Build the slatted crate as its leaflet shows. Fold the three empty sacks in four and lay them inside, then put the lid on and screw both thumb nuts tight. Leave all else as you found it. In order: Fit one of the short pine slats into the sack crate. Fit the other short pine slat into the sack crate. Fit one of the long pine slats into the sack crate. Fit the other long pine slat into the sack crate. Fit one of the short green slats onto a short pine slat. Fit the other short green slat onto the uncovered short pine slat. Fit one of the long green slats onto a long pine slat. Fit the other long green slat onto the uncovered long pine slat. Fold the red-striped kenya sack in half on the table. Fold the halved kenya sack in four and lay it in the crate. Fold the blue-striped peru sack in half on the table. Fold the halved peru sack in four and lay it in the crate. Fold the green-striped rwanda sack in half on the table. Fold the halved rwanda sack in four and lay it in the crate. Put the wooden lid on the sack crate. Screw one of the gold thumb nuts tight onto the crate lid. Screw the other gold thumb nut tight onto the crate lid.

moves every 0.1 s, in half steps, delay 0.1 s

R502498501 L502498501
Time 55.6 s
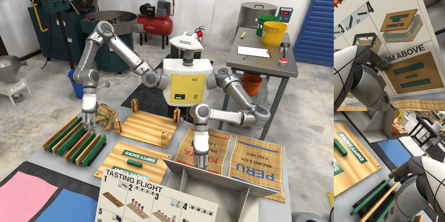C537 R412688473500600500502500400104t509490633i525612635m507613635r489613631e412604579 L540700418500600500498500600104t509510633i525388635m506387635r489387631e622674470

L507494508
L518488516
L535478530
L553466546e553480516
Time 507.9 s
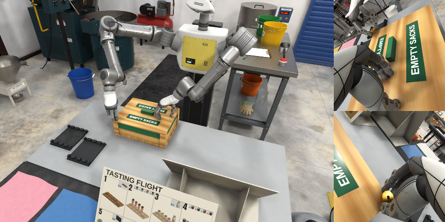C537 R433697495500600500513500401018t515532634i527566636m506567635r489546560e416601596 L504698502499600500599501511051t513482634i525416635m507416635r489416631e591586498

R503498502500540500500t499519494
R503498502500550500500t499519494
R502498501500556500500t499518494m500491496
R503496500499558502500t499518494
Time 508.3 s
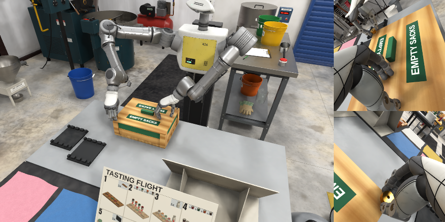C537 R433697495500600500483500401018t516532634i526567636m506567635r489546560e414608598 L504698502499600500599501511050t513482634i525416635m507416635r489416631e591586498

R503498502499558502500t498518494e506512472
R503498502500556500500t498518495m500492497
R504496501500556500500t498518495
R504496501502556501500t498518495 Lt500500499
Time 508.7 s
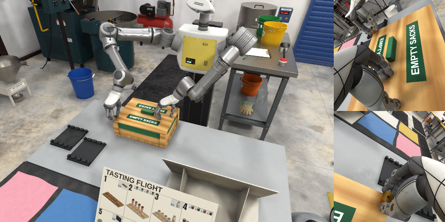C537 R433697495500600499445500416018t516532634i526566636m507567635r489546560e415610594 L504698502499600500599501511050t513482634i525416635m507416635r489416631e591586498

R504498501502556501500t498518494
R504498501502556501500t498518494
R503496502502556501500t498518494e521504450
R503496502502558501500t498518494
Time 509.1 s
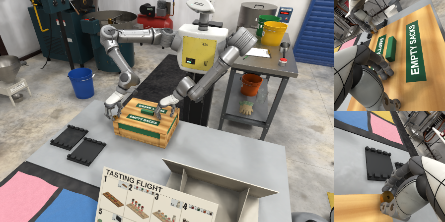C537 R433697495500600499417500445018t516532634i526567636m507567635r489546560e417613586 L504698502499600500599501511051t513482633i525416635m507416635r489416631e591586498

R504498501502558501500t498518494 Lt500499501
R504498501502556501500t498518494e526504450 Li499501500
R504496501500556500500t498518494
R504496501500556500500t498518494
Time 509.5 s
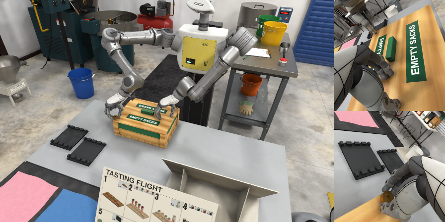C537 R433697495500600499402500482018t516532634i526567636m507567635r489546560e422613577 L504698502499600500599501511050t513482634i525416635m507416635r489416631e591586498

R504496501503556500500t497518494
R504496501503556500500t497518494
R504496501502558501500t497518494
R504496501502558501500t497518494e530510458
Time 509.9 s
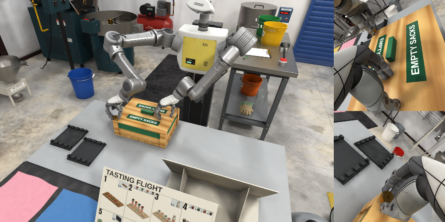C537 R433697495500600499403500523018t516532634i526567636m507567635r489546560e427615569 L504698502499600500599501511050t513482634i524417635m507416635r489416631e591586498

R504498501501556498500t497518494
R504496501501554498500t497518494
R504496501500544500500t497518494
R504498501502532501500t497518494e522500474
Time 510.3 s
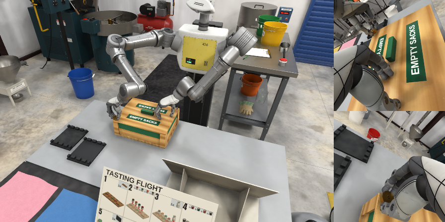C537 R433697495500600499419500558018t516532634i526567636m507567635r489546560e431617562 L504698502499600500599501511050t513482634i524417635m507416635r489416631e591586498

Rt497518494
R504496501500506500500t497518494
Rt497518494
Rt497518494
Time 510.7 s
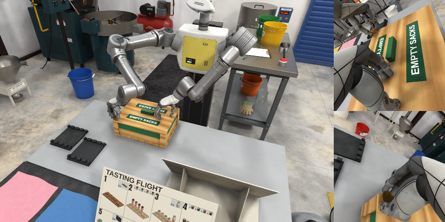C537 R433697495500600500425500567018t516532634i526567636m507567635r489546560e434617559 L504698502499600500599501511050t513482634i524417635m507416635r489416631e591586498

Rt497513496i499491497m500494497
Rt499504499i500497499m500498499
Rt500499500i500501500m500501500
Ri499501500
R502498501t500499500i499501500m500501500 Lt500500499
Rt500499500
R502498501t499496500i499502500m500503500
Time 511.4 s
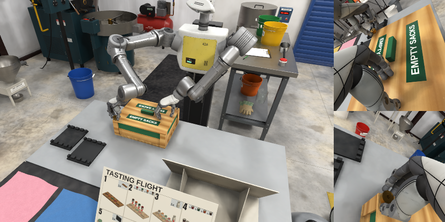C537 R433697495500600500425500567022t515531634i526569636m507569636r489546560e434617559 L505698502499600500599501511050t513482634i524417635m507416635r489416631e591586498

Rt499493500i499508499m500509500r500499504
Rt498491500i499513498m500513499r500499506 Lt500500501i501499500
Rt499492500i500510499m500509499r500499507
Rt499496500i500505500m500504500r500499506 Lt500499501
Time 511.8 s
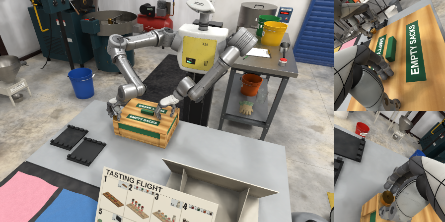C537 R433697495500600500425500567040t514523634i525579635m507579635r489545565e434617559 L505698502499600500599501511050t513482634i525417635m507416635r489416631e591586498

Rt500499500r500499505
Rt500501500i500499500r500499503
Rr500499502
hold
hold
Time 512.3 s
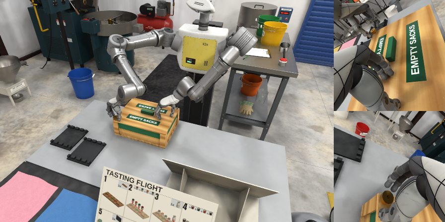C537 R433697495500600500425500567044t514521634i525581635m507581635r489543571e434617559 L505698502499600500599501511050t513482634i525416635m507416635r489416631e591586498

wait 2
R502500501500484500500
R502500501500466500500
R503498502500448500500
R503496502500436500500e479486527
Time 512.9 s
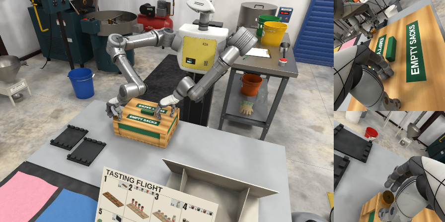C537 R433697495500600500416500554044t514521634i525581635m507581635r489543571e432616561 L505698502499600500599501511050t513482634i525416635m507416635r489416631e591586498

R502498501500428500500
R502498501500426500500
R502500501500426500500 Lt500501500
R502498501498426499500e470488552
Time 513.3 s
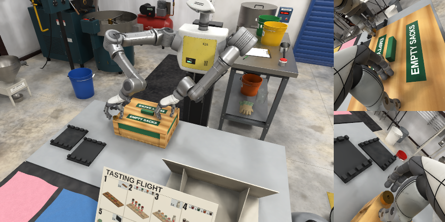C537 R433697495500600500400500504044t514521634i525581635m507581635r489543571e427613569 L505698502499600500599501511050t513482634i525416635m507416635r489416631e591586498

R503498502498426499500
R503498502498426499500
R502498501498426499500e473498555 Lt500499500
R499498502498426499500
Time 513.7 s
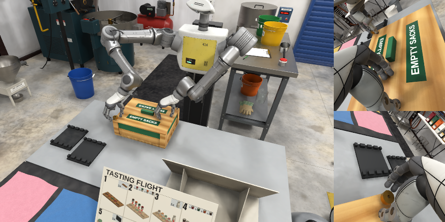C537 R433697495500600501412500452044t514521634i525581635m507581635r489543571e420611581 L504698502499600500599501511050t513482634i525416635m507416635r489416631e591586498

R500498503498426499500
R500500503498426499500e483498548
R500498500498428499500
R500496500498428499500
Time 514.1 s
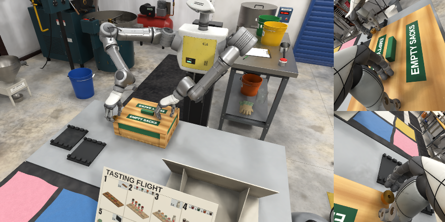C537 R433697495499600501450500413044t514521634i525581635m507581635r489543571e415610592 L505698502499600500599501511050t513482634i525416635m507416635r489416631e591586498

R500498500498426499500e498480519
R500498500500428497500 Lt500500501
R500496500500442497500
R501496498498456499500
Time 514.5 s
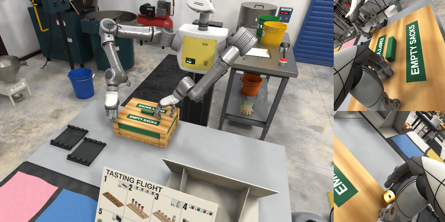C537 R433698495500600501500501400044t514521634i525581635m507581635r489543571e415605597 L504698502499600500599501511050t513482634i525416635m507416635r489416631e591586498

R502498501500464500500
R500498500500466500500e537440445
R496496499499470502500
R501496498499472502500e510498477
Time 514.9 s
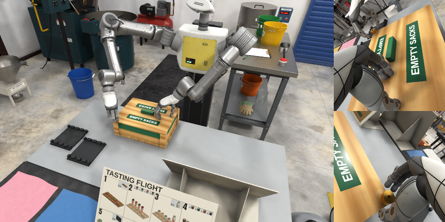C537 R433697495501600500527500404044t514521634i525581635m507581635r489543571e419596591 L504698502499600500599501511050t513482635i525416635m507416635r489416631e591586498

R509500502502472501500
R506500505503472500500 Lt500500499
R502498504502472501500 Lt500501499
R503498502502464501500
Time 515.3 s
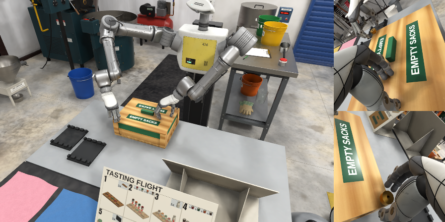C537 R433697495500600500546500411044t514521634i525581635m507581635r489543571e418599591 L504698502499600500599501511050t513482634i525416635m507416635r489416631e591586498

R504498501502446501500
R504498501500432500500e498568470
R502498501500426497500 Lt500500501
R502498501501424498500
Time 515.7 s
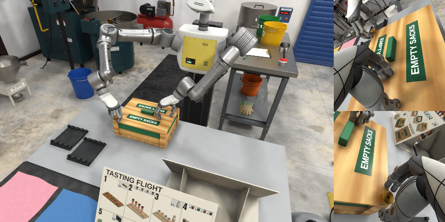C537 R433697495499600500577500436044t514521634i525581635m507581635r489543571e416611590 L505698502499600500599501511050t513482633i525416635m507416635r489416631e591586498

R502500501500424500500e527544430
R503500500502426501500
R503498500502426501500
R504500501502426501500e548528418
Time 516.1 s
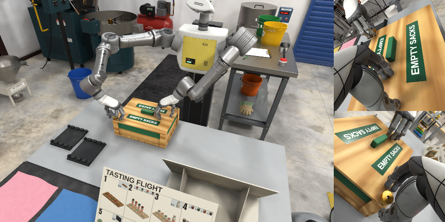C537 R433697495501600499599499486044t514521634i525581635m507581635r489543571e420620579 L504698502499600500599501511050t513482634i525416635m507416635r489416631e591586498

R502500501500426503500
R502498501502426504500
R502498501502426504500e560510423
R503498500502426504500
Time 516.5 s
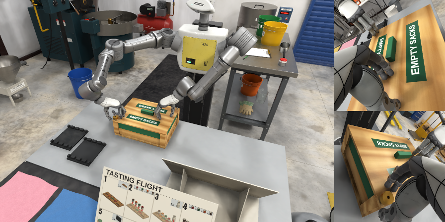C537 R433697495502600499592499539044t514521634i525581635m507581635r489543571e429625565 L504698502499600500599501511050t513482634i525416635m507416635r489416631e591586498

R503496500502424504500
R502498501502432504500
R500498500501446506500e533500467
R502498501501464506500
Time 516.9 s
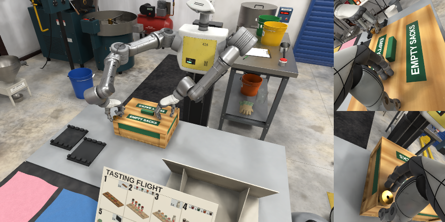C537 R433697495502600500562499578044t514521634i525581635m507581635r489543571e438626555 L505698502499600500599501511050t513482634i525416635m507416635r489416631e591586498

R502496501500482503500
hold
hold
R503498502
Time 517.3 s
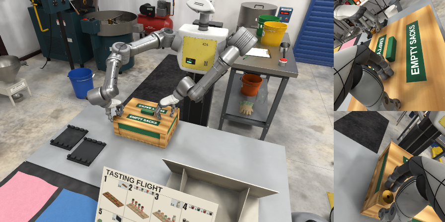C537 R433697495501600500552500585044t514521634i525581635m507581635r489543571e440625553 L504698502499600500599501511050t513482634i525416635m507416635r489416631e591586498

Rt500502500i500498500m500497500
Rt501504500i500496500m500495500
Ri500496500m500495500
Rt501504500i500496500m500495500
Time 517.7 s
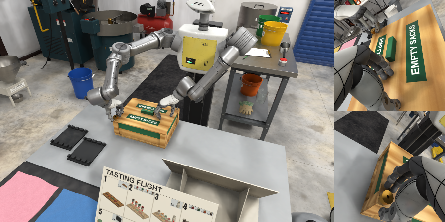C537 R433697495500600500552500585038t514523634i525578635m507577635r489543571e440625553 L504698502499600500599501511050t513482634i525416635m507416635r489416631e591586498

Rt500503500i500496500m500495500
Rt500503500i500496500m500495500
Rt500503500i500496500m500495500
Rt501503500i500496500m500495500
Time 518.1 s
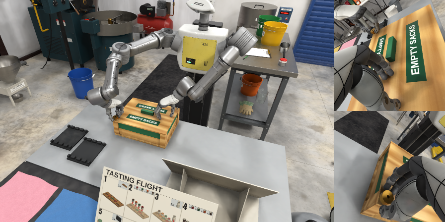C537 R433697495500600500552500585029t515527634i525573635m507571635r489543571e440625553 L504698502499600500599501511050t513482634i525416635m507416635r489416631e591586498

Rt501504500i500496500m500495500
Ri500496500m500499499
Rt501504500i500496500m500500499
Rt500499500i500501500m500498499
Rt500506498i500497499m500494498r500500499
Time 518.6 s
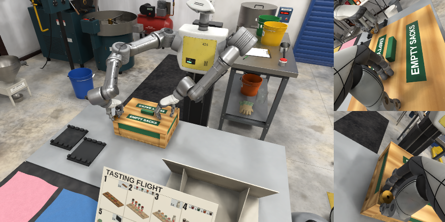C537 R433697495500600500552500585022t515531634i526569636m507570635r489543571e440625553 L504698502499600500599501511050t513482634i525416635m507416635r489416631e591586498

Rt501513496i499494498m500491497r500500497
Rt501513496 Lt500500499
Rt501512497r500500497
Rt501512497i499494498m500492497r500500497
Rt501512497r500500497
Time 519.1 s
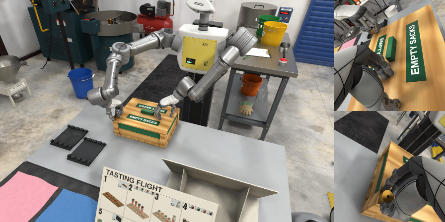C537 R433697495500600500552500585020t516532633i526568635m507568635r489543569e440625553 L505698502499600500599501511050t513482634i525416635m507416635r489416631e591586498

Rt501513497m499491497r500500497 Lt500500501
Rt501514496r500501497 Li499501500
Rt501514496i499494498r500501497e504522498
Rt501514496r500501497e500536503
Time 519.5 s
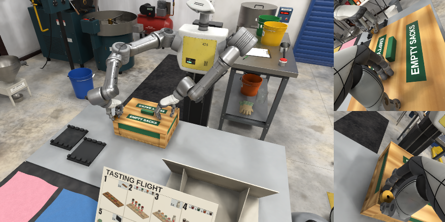C537 R433697495500600500552500585019t516532634i526568635m506567635r489544564e440625553 L504698502499600500599501511050t513482634i525416635m507416635r489416631e591586498

Rt501515496i499493498r500501498e502540501 Lt500499500
R503498502500502500500t501515496r500501498e505532496
R503498502500510500500t501515496r500501499
R503498502500522500500t501516495m500491496r500502499
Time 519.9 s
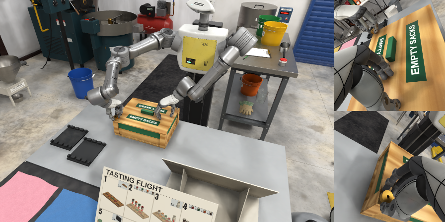C537 R433697495500600500553500585019t516532634i526568635m506567635r489545561e438632554 L505698502499600500599501511050t513482634i524417635m507416635r489416631e591586498

R503498502500538500500t501516495i498492498
R503498502500548500500t501516495
R503498502500554500500t501517495
R503498502500556500500t501517495m500491497e478494526
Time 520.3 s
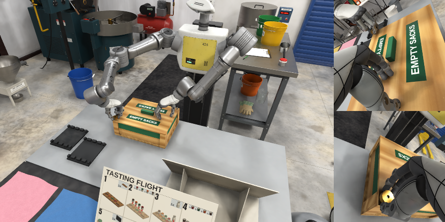C537 R433697495500600500572500570019t516532634i526568635m506567635r489547560e436632557 L505698502499600500599501511050t513482634i524417635m507416635r489416631e591586498

R503498502500556500500t501517495 Lt500499501
R503498502500556500500t501517495
R503498502498556499500t501518494
R503498502498556499500t500518494
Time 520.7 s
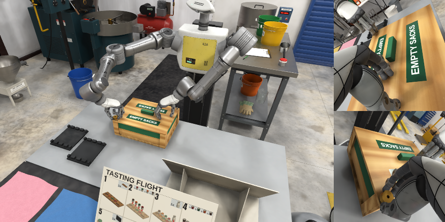C537 R433697495500600501594500535019t516532634i526568635m506566635r489547560e429631565 L505698502499600500599501511050t513482634i524417635m507416635r489416631e591586498

R503498502498556499500t500518494
R503498502498556499500t500518494i499492497e469490550
R503498502498556499500t500518494
R503498502500556500500t500518494
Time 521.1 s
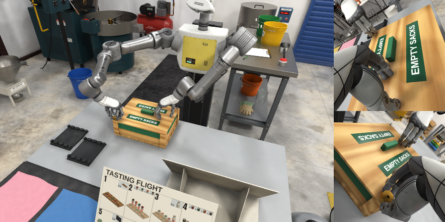C537 R433697495500600500600500501018t516532634i526568635m506566635r489547560e422630576 L504698502499600500599501511050t513482635i524417635m507416635r489416631e591586498

R503498502500556500500t500518495
R503498502497556500500t500517495 Lt500500499
R503498502497556500500t500517495e480478545
R503498502498556499500t500518494
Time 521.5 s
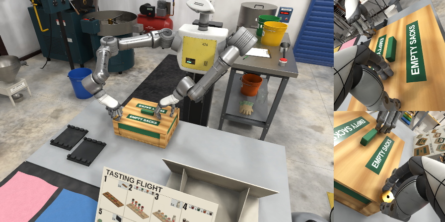C537 R433697495500600500590500456018t516532634i526567635m506566635r489547560e416627588 L504698502499600500599501511050t513482634i524417635m507416635r489416631e591586498

R503498502500556500500t500517494
R503498502500556500500t500517495
R503498502499554502500t500517495 Li501499500
R503498502499554502500t500517495 Lt500500501
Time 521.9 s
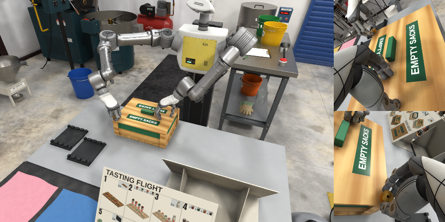C537 R433697495500600501565500424018t516532633i526568635m506567635r489547560e413621596 L505698502499600500599501511050t513482633i524417635m507416635r489416631e591586498

R503498502499556502500t500517495
R504498501498554499500t500517494i498491497
R504498501498544499500t500517494e498496509
R504498501497534500500t500517494
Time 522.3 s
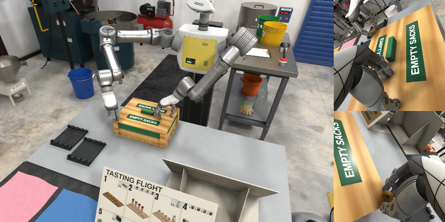C537 R433697495500600501530500405018t516532634i526568635m506566635r489547560e412617601 L505698502499600500599501511050t513482634i525416635m507416635r489416631e591586498

R504496501499520502500t500517495
R504496501t500517495
Rt500517495
Rt500518495
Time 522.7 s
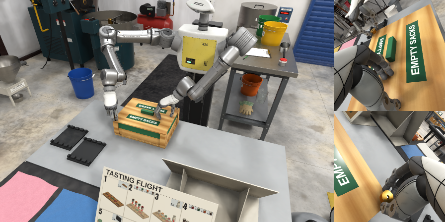C537 R433697495500600500514500401018t516532633i526567635m506566635r489547560e412618602 L504698502499600500599501511050t513482634i525416635m507416635r489416631e591586498

Rt500518495
R504496501500510500500t500518495
R504498501500522500500t500518494
R504498501500536500500t500518494
R504498501500548500500t500518494
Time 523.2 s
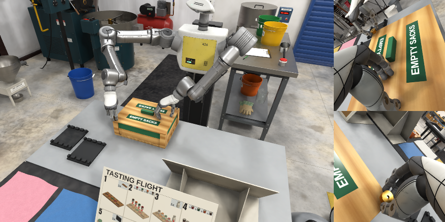C537 R433697495500600500507500400018t516532634i526567635m506566635r489547560e412619603 L504698502499600500599501511050t513482634i525416635m507416635r489416631e591586498

R504498501500556500500t499518494
R504496501500558500500t499518495
R504496501500556500500t499517495
R504498501499556502500t499517494e507518468
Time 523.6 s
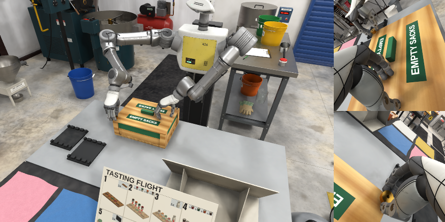C537 R433697495500600500470500405018t516532634i526567635m506566635r489547560e412624602 L504698502499600500599501511050t513482634i525416635m507416635r489416631e591586498

R504498501499556502500t499518494
R504496501500556500500t499518494
R503496500502556501500t499517495
R504498498502556501500t499517494e519514446
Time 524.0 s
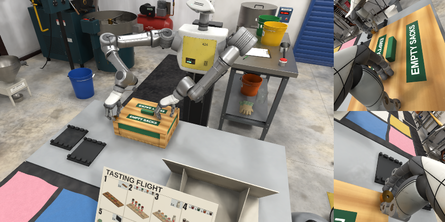C537 R433697495500600499435500424018t516532633i526567635m506566636r489547560e413627596 L504698502499600500599501511050t513482634i525416635m507416635r489416631e591586498

R506496499502556501500t499518495
R504496501502556501500t499518495 Lt500500499
R503498500500556500500t499518494e523514447
R503498500500558500500t499517494
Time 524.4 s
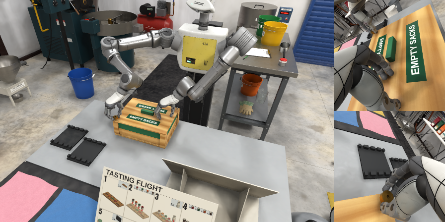C537 R433697495500600500413500452018t516532634i526567635m506566636r489547560e417630586 L504698502499600500599501511050t513482634i525416635m507416635r489416631e591586498

R504496501502558501500t499518494
R503496500502556501500t499518494 Lt500500501i499501500
R503498500502556501500t499517495e529508449 Lm500501500
R503498500502556501500t499518495e530486448
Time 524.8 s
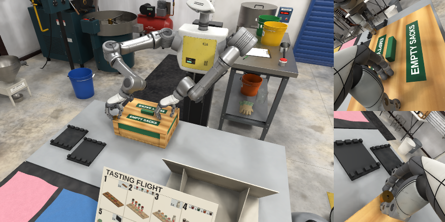C537 R433697495500600499400500491018t516532633i526567635m506566635r489547560e421633577 L505698502499600500599501511051t513482633i525416635m507416635r489416631e591586498

R503496500502556501500t499518495e532470446
R503496500500556500500t499518494e532462449 Lt500499500
R503498500500556500500t499518494e534464450
R503498500501556498500t499518494e536466454 Le503516492
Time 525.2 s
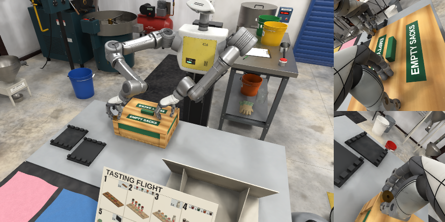C537 R433697495500600499405500530018t516532634i526567635m506566635r489547560e427628568 L505698502499600500599501511049t513482634i524417635m507417635r489416631e591586498

R503496500503546500500t499518494e532470462
R502496501502534501500t499517494e526476470
R502496501500520500500t499517494
Rt499517494
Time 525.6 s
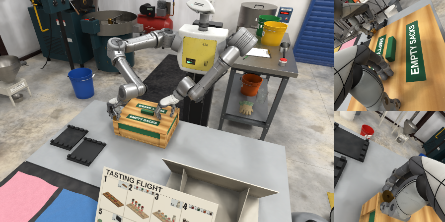C537 R433697495500600500423500564018t516532634i526567635m506566635r489547560e432621561 L505698502499600500599501511049t513482634i524417635m507417635r489416631e591586498

Rt498517495 Lt500500501
Rt498518495
Rt498518495
Rt498518494
Rt499510497i499495499m500495498
Rt500501500i500499500m500499500e509492489
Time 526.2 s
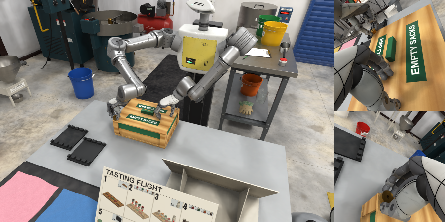C537 R433697495500600500425500566018t516532634i526567635m506566636r489547560e432621560 L504698502499600500599501511049t513482635i524417635m507417635r489416631e591586498

Rt500499500i500501500m500501500
hold
Rt500500499i500501500m500501500 Lt500500499
Rt500499500i500501500m500501500
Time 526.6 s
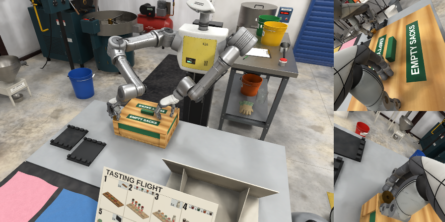C537 R433697495500600500425500566022t515530634i526569635m506568636r489547560e433619560 L505698502499600500599501511049t513482635i524417635m507417635r489416631e591586498

Rt499496500i500505500m500505500
Rt499492500i500509500m500512499r500498505
Rt499491500i500510500m501514499r500497507
Rt499495500m501508499r500497507 Li501500500
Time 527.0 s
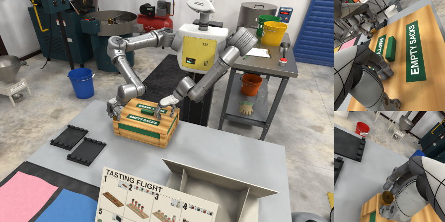C537 R433697495500600500425500566031t515526634i526574635m506573636r489546561e433619560 L505698502499600500599501511049t513482633i524417635m507417635r489416631e591586498

Ri499503500m501502500r500499506 Lt500500501
hold
Rr500500503
Re508490493
